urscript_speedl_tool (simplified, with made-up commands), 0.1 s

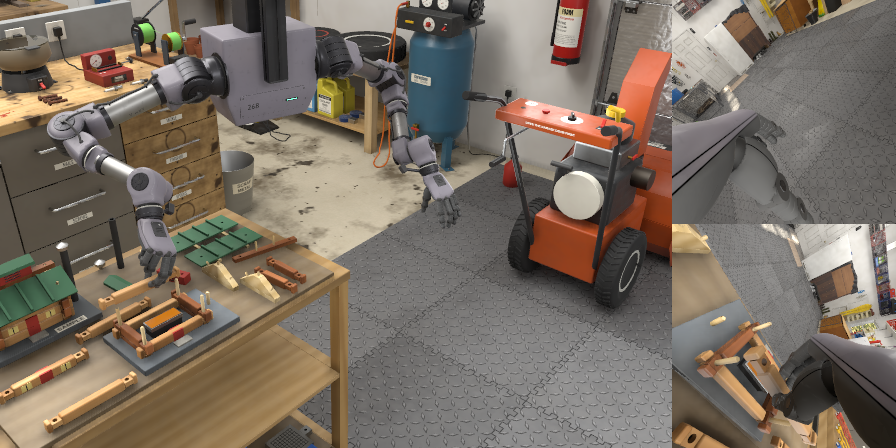R -433 878 1299, -35 88 -32, 73 5 -68, 12, tips 15 34 123, 22 61 125, 5 60 125, -12 43 56, -28 40 51. L 310 1047 1900, 0 100 0, -51 0 86, 96, tips 15 12 123, 26 -105 124, 5 -106 125, -16 -106 122, -40 -102 103. Base. Camera 1755, 0 49 87, 100 1 0

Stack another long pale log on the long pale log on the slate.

right: speedl(in_tool([0.052, -0.004, 0.007, -0.03, 0.00, 0.01]), a=5)
right: rq_move(255)
right: set_thumb([-0.004, -0.017, 0.013])
right: set_index([0.000, 0.000, 0.000])
right: set_middle([0.000, 0.000, 0.000])
right: set_ring([0.000, 0.000, 0.000])
right: set_little([0.000, 0.000, 0.000])
left: speedl(in_tool([0.000, 0.000, 0.000, 0.00, 0.00, 0.00]), a=5)
left: rq_move(0)
left: set_thumb([0.000, 0.000, 0.000])
left: set_index([0.000, 0.000, 0.000])
left: set_middle([0.000, 0.000, 0.000])
left: set_ring([0.000, 0.000, 0.000])
left: set_little([0.000, 0.000, 0.000])
set_base([0.000, 0.000, 0.00])
